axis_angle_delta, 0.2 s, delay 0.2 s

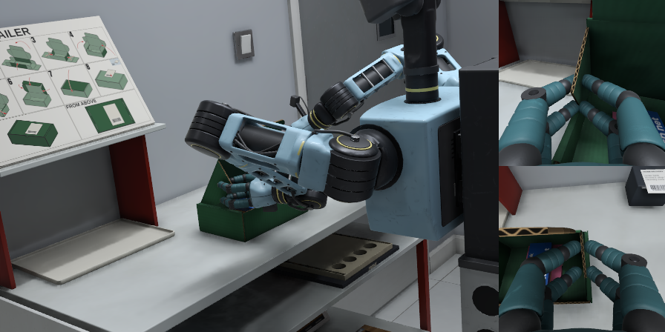R 497 -126 1005, 79 -2 -61, -6 -100 -3, 3, tips 19 -8 130, 19 11 130, -19 13 131, -19 -8 130. L 516 85 963, 97 22 -6, 22 -97 4, 0, tips 19 6 130, 19 -7 130, -19 -10 130, -19 2 129. Base. Camera -554 1180 1412, 65 -72 -25, -76 -65 -11

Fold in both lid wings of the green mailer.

right position: -1.3 -5.9 2.5; rotation: -0.06 0.94 0.33 14.2; gripper: 4.9; thumb: 0.0 -2.5 0.1; index: 0.0 2.2 0.1; middle: 0.0 2.1 0.0; ring: 0.0 -2.4 0.1
left position: -0.1 0.0 0.0; rotation: 0.49 -0.67 0.56 0.3; thumb: 0.0 -2.3 -1.5; index: 0.0 3.6 -2.9; middle: 0.0 3.4 -2.4; ring: 0.0 -2.9 -2.1
base: 0.0 0.0 0.0
